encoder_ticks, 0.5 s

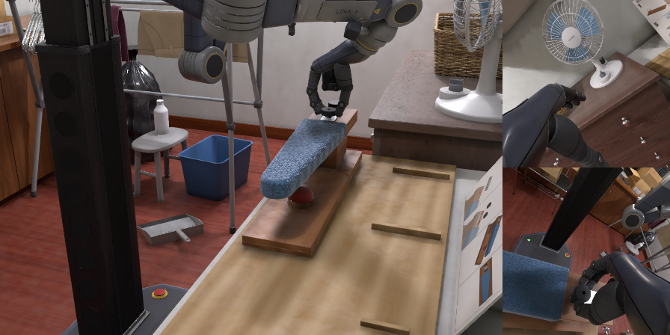R joints 5 73 -79 48 101 -105 -118, 462 -22 147, 0 0 -100, -96 29 0, 25, tips 15 26 125, 23 66 126, 6 66 126, -10 40 66, -21 39 59. L joints 34 3 35 137 52 -103 -40, 323 358 242, 34 0 -94, -94 0 -34, 96, tips 15 12 123, 21 -106 124, 4 -106 125, -13 -107 122, -28 -104 102. Torso joints 639. Base. Camera 705 -1077 477, -33 86 -39, 93 36 -1
2106,2874,1155,2597,3202,850,711,25,15,26,125,23,66,126,6,66,126,-10,40,66,-21,39,59,2436,2081,2446,3604,2640,871,1595,96,15,12,123,21,-106,124,4,-106,125,-13,-107,122,-28,-104,102,639,0,0,2048

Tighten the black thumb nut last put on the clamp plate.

2240,2819,1178,2756,3194,1009,1018,7,16,39,122,23,59,124,7,60,124,-10,40,63,-21,39,57,2436,2079,2446,3605,2641,873,1594,96,15,12,123,21,-106,124,4,-106,125,-13,-107,122,-28,-104,102,640,0,0,2048
